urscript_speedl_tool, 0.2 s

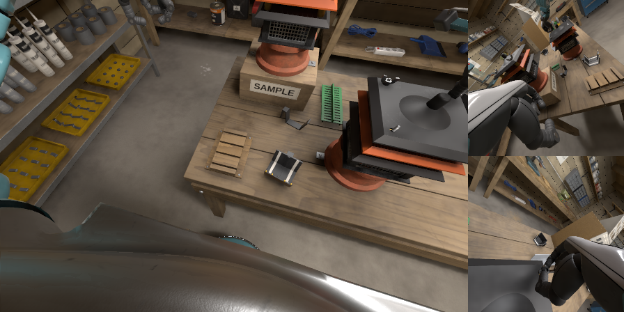R 465 265 287, 14 98 -10, 86 -7 50, 2, tips 18 34 106, 18 57 108, 6 45 65. L -193 232 479, 0 100 0, -99 0 -17, 15, tips 17 -26 106, 17 -68 107, 6 -44 74. Base. Camera 513, 0 88 47, 100 0 0

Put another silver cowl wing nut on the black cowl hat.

speedl(in_tool([0.003, -0.001, 0.020, 0.00, 0.00, 0.00]), a=5) # right
rq_move(255) # right
set_thumb([0.000, 0.000, 0.000]) # right
set_index([0.000, 0.000, 0.000]) # right
set_middle([0.000, 0.000, 0.000]) # right
speedl(in_tool([0.000, 0.000, 0.000, 0.00, 0.00, 0.00]), a=5) # left
rq_move(216) # left
set_thumb([0.000, 0.000, 0.000]) # left
set_index([0.000, 0.000, 0.000]) # left
set_middle([0.000, 0.000, 0.000]) # left
set_base([0.000, 0.000, 0.00])
